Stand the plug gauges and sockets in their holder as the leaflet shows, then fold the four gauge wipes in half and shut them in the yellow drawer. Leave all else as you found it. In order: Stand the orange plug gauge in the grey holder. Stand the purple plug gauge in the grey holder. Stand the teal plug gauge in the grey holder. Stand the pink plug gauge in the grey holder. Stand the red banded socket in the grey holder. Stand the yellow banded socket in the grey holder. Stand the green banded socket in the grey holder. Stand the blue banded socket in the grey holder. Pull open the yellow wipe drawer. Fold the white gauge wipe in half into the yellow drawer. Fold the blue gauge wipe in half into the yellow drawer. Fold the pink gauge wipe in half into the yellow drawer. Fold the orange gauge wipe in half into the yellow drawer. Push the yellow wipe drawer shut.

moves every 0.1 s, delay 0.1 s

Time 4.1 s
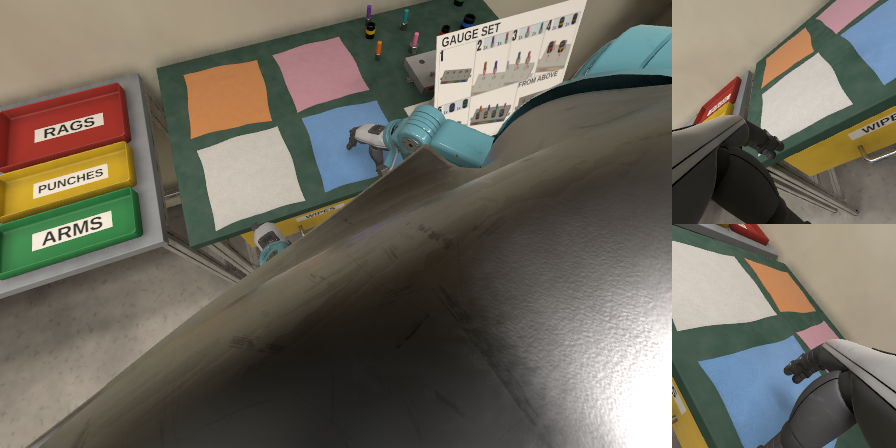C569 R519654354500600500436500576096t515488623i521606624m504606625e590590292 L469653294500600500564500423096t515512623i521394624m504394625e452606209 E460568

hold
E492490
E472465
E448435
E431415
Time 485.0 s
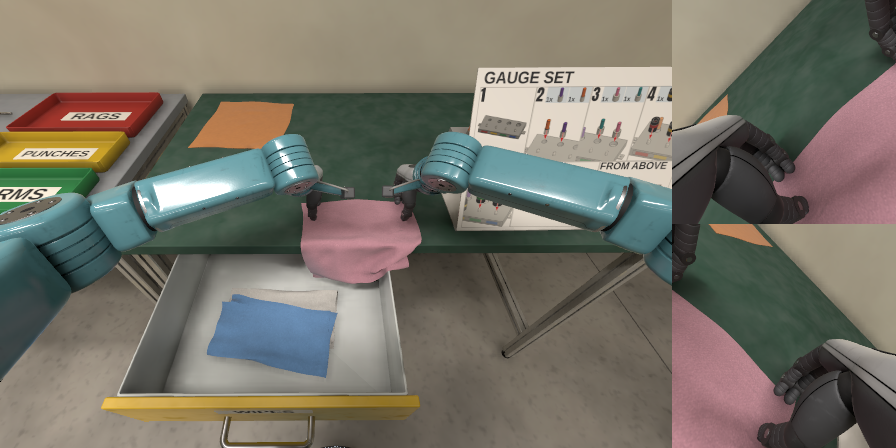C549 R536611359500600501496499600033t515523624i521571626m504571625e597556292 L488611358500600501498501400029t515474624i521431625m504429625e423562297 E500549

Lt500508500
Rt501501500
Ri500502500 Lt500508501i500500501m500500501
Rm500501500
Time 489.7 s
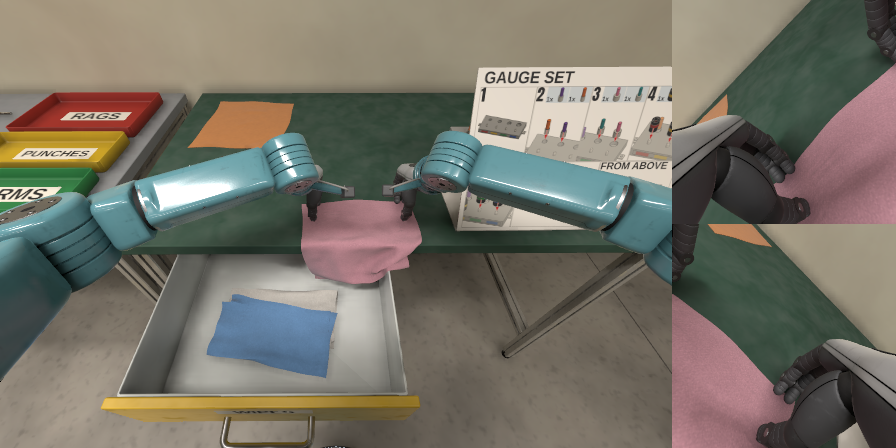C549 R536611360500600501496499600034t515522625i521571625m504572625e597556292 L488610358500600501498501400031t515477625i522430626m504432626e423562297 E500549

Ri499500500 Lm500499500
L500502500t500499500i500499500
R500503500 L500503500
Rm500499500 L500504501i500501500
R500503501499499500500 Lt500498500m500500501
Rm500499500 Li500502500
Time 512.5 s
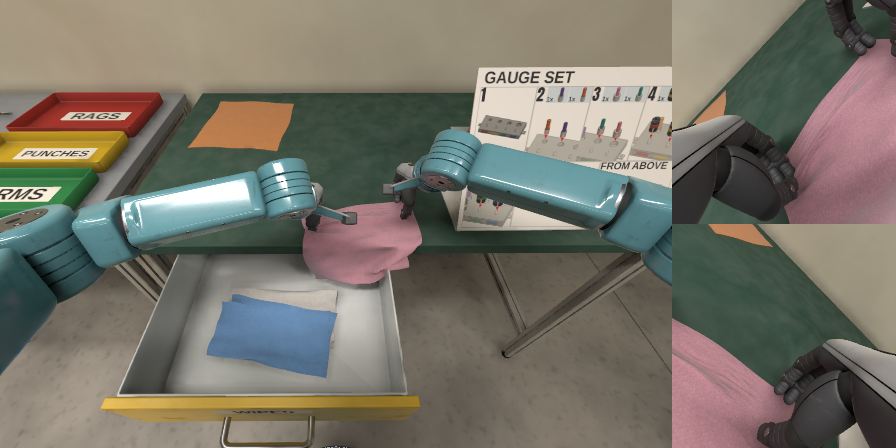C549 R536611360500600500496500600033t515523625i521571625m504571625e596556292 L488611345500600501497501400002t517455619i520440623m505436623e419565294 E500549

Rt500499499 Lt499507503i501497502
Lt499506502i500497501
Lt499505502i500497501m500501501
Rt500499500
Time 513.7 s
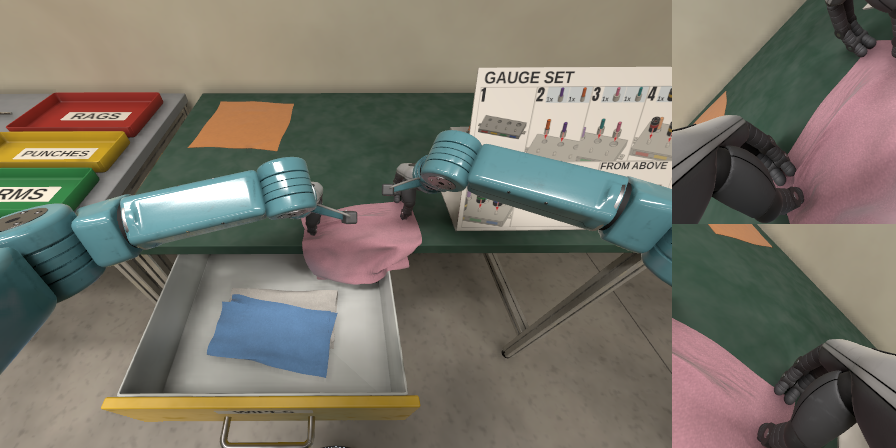C549 R536611360500600501496499600034t515522625i521571626m505572625e596556292 L488611346500600501497501400013t515465624i521436625m504437625e419565295 E500549

Lt500503501i500503501m500503501
L500504501t500501500i500499500m499500500
Lt501491498i500505498m500503499
Rm499501500 L500505501t502482494i500510496m500506498
Ri500500499 Lt503474489i500516494m500509497
L500504501
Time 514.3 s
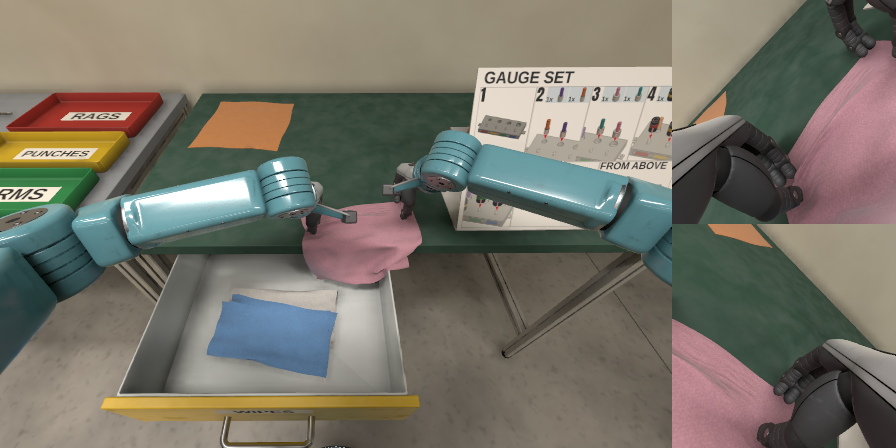C549 R536611360500600501496499600034t515522625i521571626m504572625e596556292 L488611346500600501497501400000t516456622i521443623m504439624e419565294 E500549

L500503501t502483492
Lt503483492i499512496
L500502502m500503499
Lt503482492i498513495
L500501502i498513495
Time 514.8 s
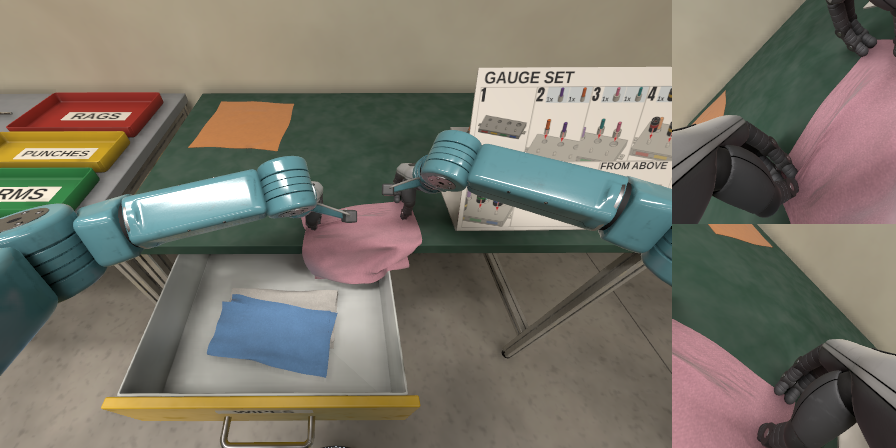C549 R536611360500600501495499600034t515523625i521571625m504572625e596556292 L488611346500600501497501400000t515454621i521443624m504446622e419565295 E500549

Lt503481491i499514495m501503499
hold
L500502502
Li498514494m500503499
Rt500498499m500500501
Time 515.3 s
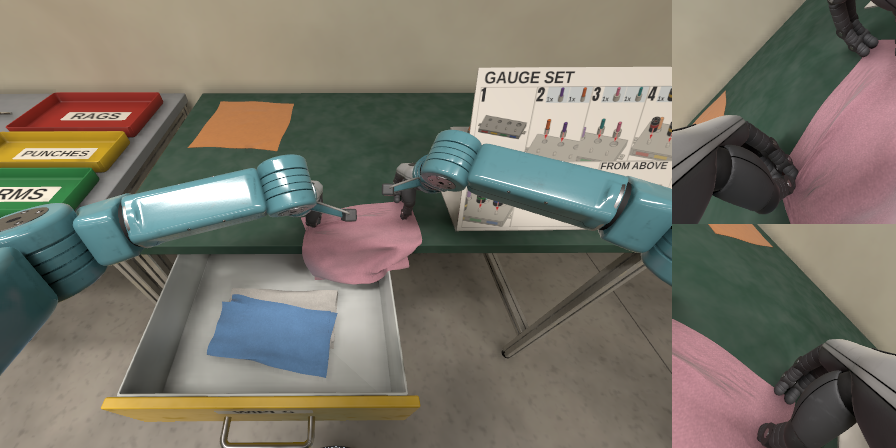C549 R536611360500600500495500600034t515523625i521571625m504572625e596556292 L488611347500600501497501400000t515450620i522444624m505446622e419564295 E500549

L500502501
Lt504485493
L499501502
Rt500501500 L499500502
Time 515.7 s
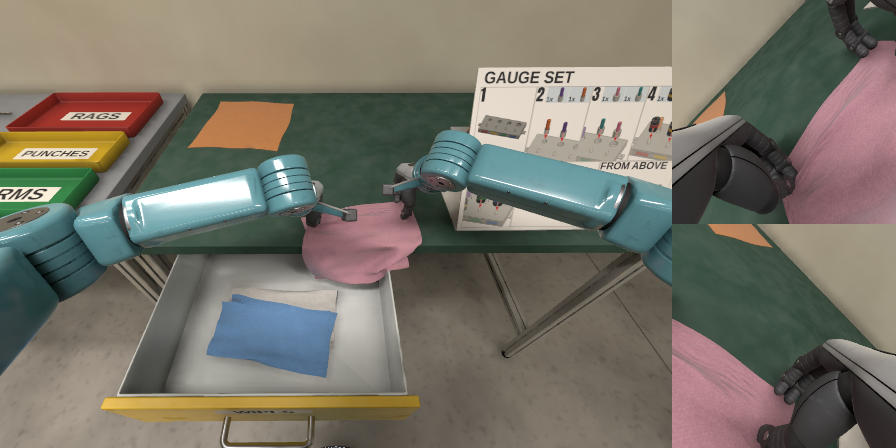C549 R536611360500600501495499600035t515521624i521571625m504572625e596557292 L489611347500600501497501400000t514450620i521443624m504446623e419564295 E500549

Rt500501501 L499498503i499515494m500504499
L500497503t504484492
L500497505m500505498
Rt500501500 L500497508i500516493
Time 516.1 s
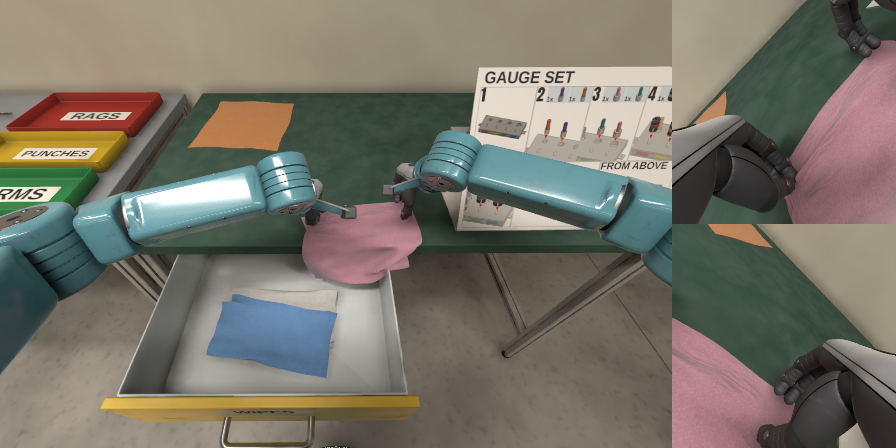C549 R536611360500600501495499600035t515522624i521571625m504571626e597556292 L488610347500600500497500400000t514450620i520444624m504446623e419564295 E500549

L500498510i500513494
Rm501500500 L500498511m501505498
Rt500501500 L500498511t501508505i499499502m501502502
L500498511i499500502
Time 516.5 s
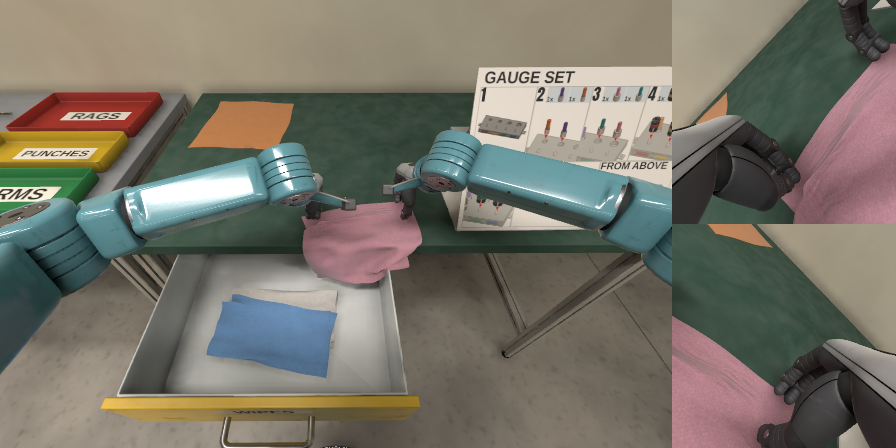C549 R536611360500600501495499600035t515522624i521571625m504571625e596556292 L488609352500600500497500400000t514448620i522447624m504446624e421563296 E500549

L500499508t501507504i499502501m500503501e503495502
Lt501501500i499504498m500501499
Rm499500500 L501500501i499504498m500501499
Rt500502500
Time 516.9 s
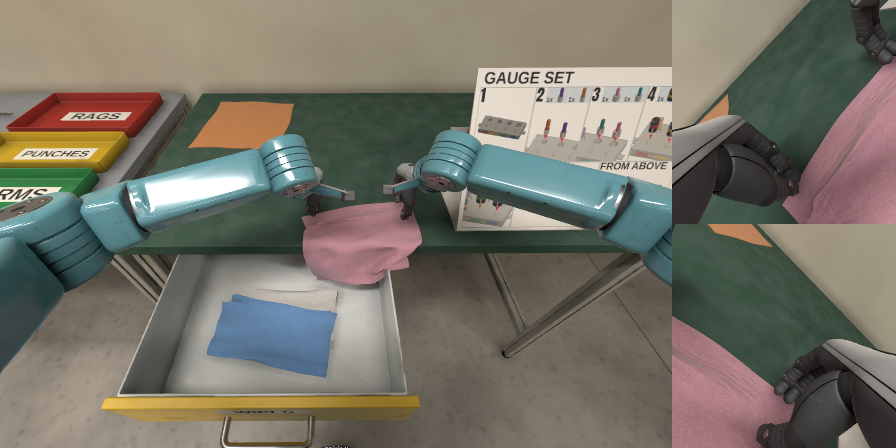C549 R536611360500600501496499600035t515522624i521571625m505572625e596557292 L488609354500600500497500400000t514453623i522446626m504448625e421562296 E500549

L500500501t501499500
Rt500502500 Lt501500500
R500500500 L500500500i500503499
hold
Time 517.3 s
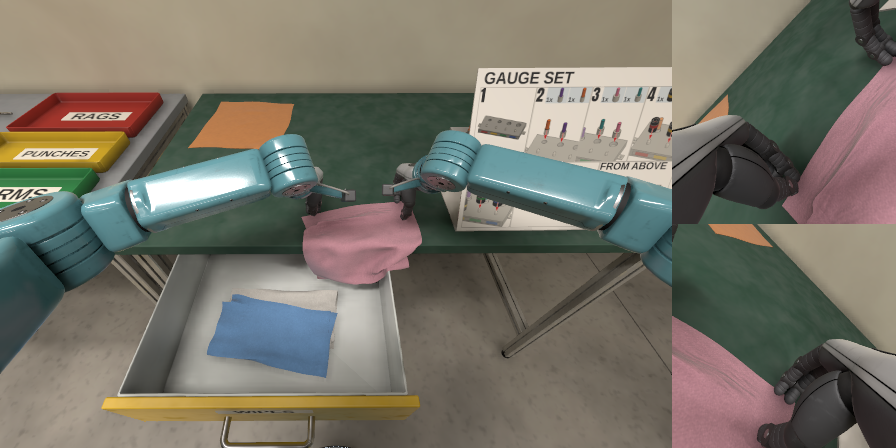C549 R536611360500600500495500600034t515522625i521571625m504572625e596556292 L488609354500600500497500400000t514453623i522445625m504448625e421562296 E500549

Rm500499500
Rt500499500
hold
Li499502500
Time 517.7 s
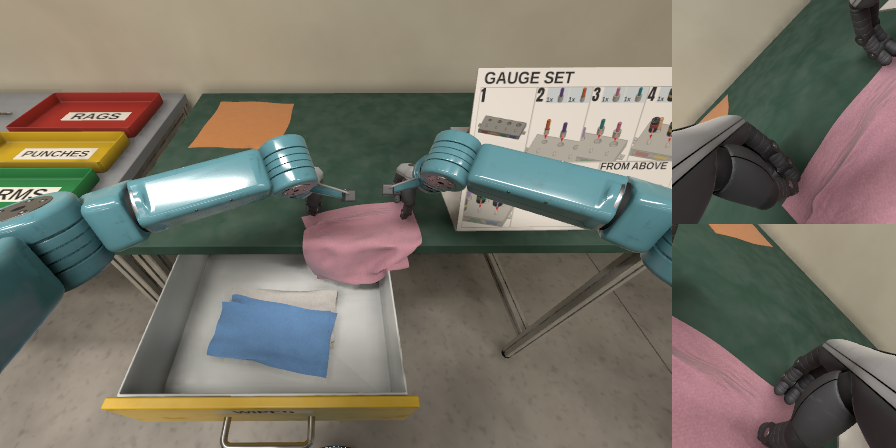C549 R536611360500600500495500600034t515523625i521571625m504571625e596556292 L488609354500600500497500400000t515454623i522445625m504448625e421562296 E500549

Lt500501500
L501496497496500500500t500504500i500500499m500498500
L501491494491500500500t500505500i500500499
L501491492489500500500t500513501i500494500m500492501
L500495491488500501500t500509501i500496501m500496501
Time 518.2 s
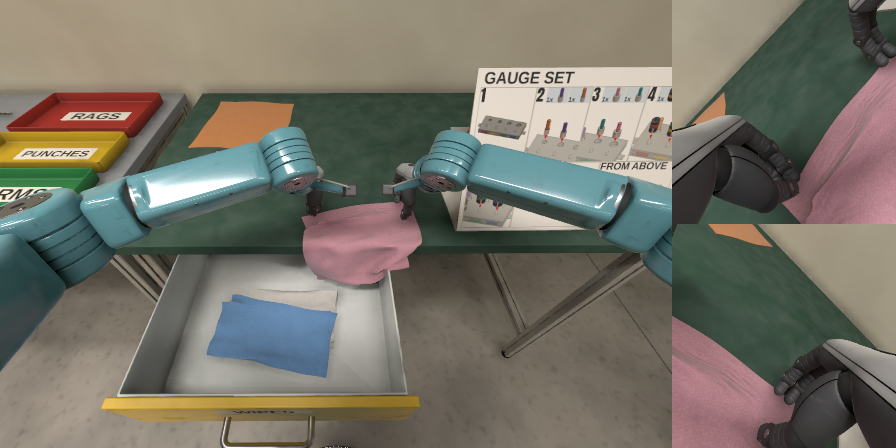C549 R536611360500600500495500600034t515522625i521571625m504571625e596556292 L488606352500600492497492400000t514457623i522445625m504446625e423560297 E500549

L500499489487500501500t500510501i500493501m500493501
L501500489488500500500t500511501i500490500m500490500
L500502492491500500500t500515501i500486500m500485500
L499505497494500501500t501515500i500485499m500484499
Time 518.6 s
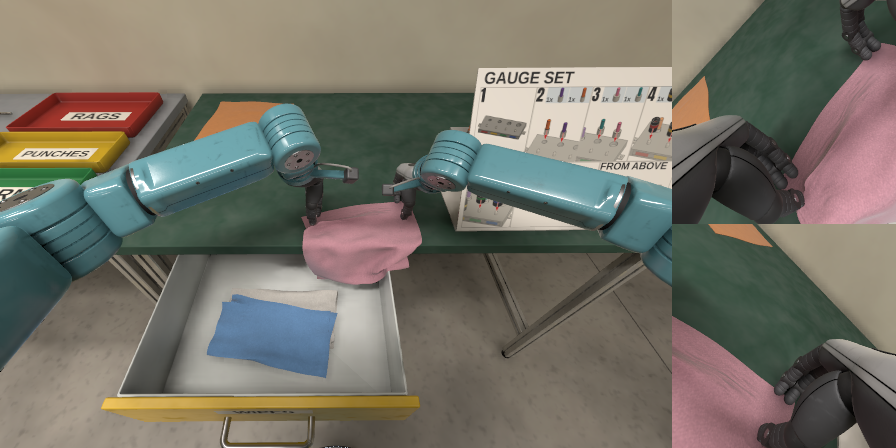C549 R536611360500600500495500600034t515522625i521571625m504571625e596556292 L489606347500597476497476403021t514471624i522435626m504436626e425559298 E500549

L500506500i499491500
L500506500m500495500
L500505500t500502500
L500504500
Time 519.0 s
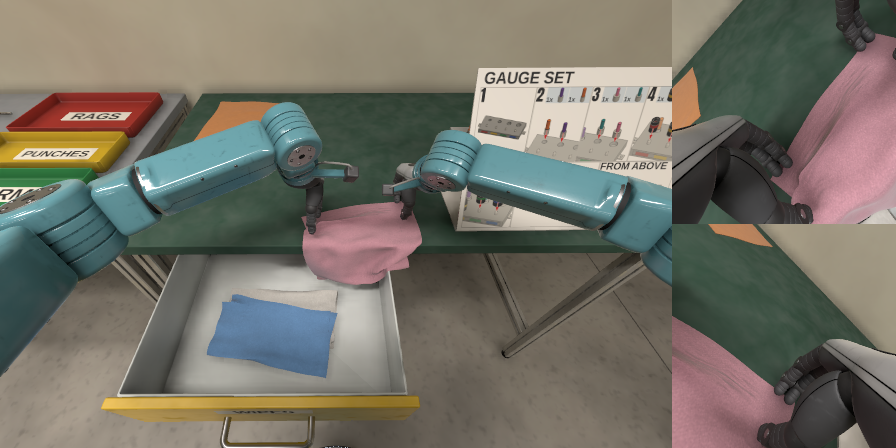C549 R536611360500600500495500600034t515522625i521571625m504571625e596556292 L488608347499596472497472404046t515483624i521423626m504423625e426560298 E500549

L500503500
L500503500
hold
Rm501500500 Li501499499
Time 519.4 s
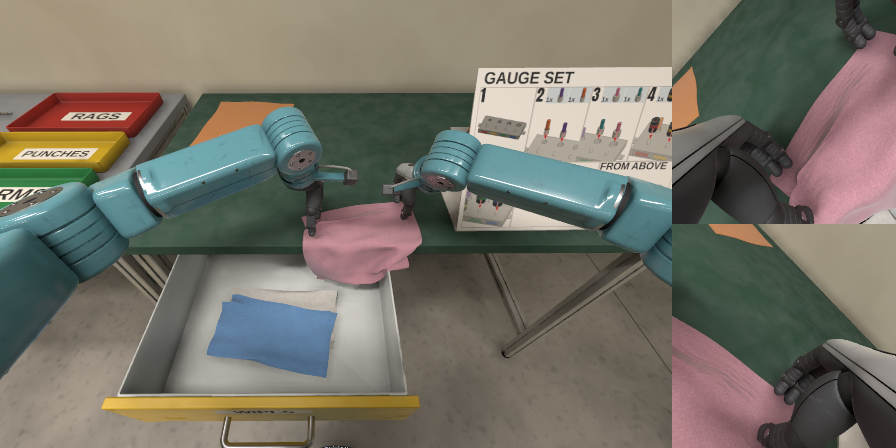C549 R536611360500600500495500600034t515522625i521571625m504571625e596556292 L488609347499596473497473404046t515484624i521424625m504423625e426560298 E500549

hold
Li501498500
hold
L500501500
L500502502500500500500m500499500
L500502504
Rm499500500 L500502505501500500500i500497500
L500501505
